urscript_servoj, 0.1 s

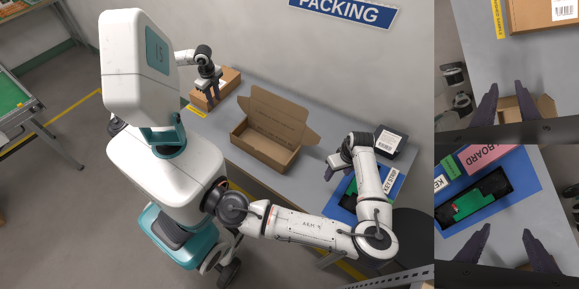R joints 108 73 -111 100 -88 80 -25, 463 -417 123, 11 1 -99, -78 62 -9, 67. L joints 98 44 -84 105 -86 96 -32, 466 191 200, 9 -1 -100, 100 -4 9, 34. Torso joints 331. Base. Camera -110 -385 976, 40 43 -81, 62 -78 -10
servoj([1.8926, 1.2724, -1.9416, 1.7468, -1.5352, 1.3885, -0.4391]) # right
rq_move(121) # right
servoj([1.7024, 0.7707, -1.4686, 1.8259, -1.5061, 1.6841, -0.5504]) # left
rq_move(187) # left
set_torso([0.331])
set_base([0.000, 0.000, 0.0000])

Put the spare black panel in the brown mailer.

servoj([1.8438, 1.2274, -1.9518, 1.5329, -1.5101, 1.3270, -0.1927]) # right
rq_move(97) # right
servoj([1.7007, 0.7686, -1.4700, 1.8242, -1.5067, 1.6839, -0.5547]) # left
set_base([0.000, 0.000, -0.0001])
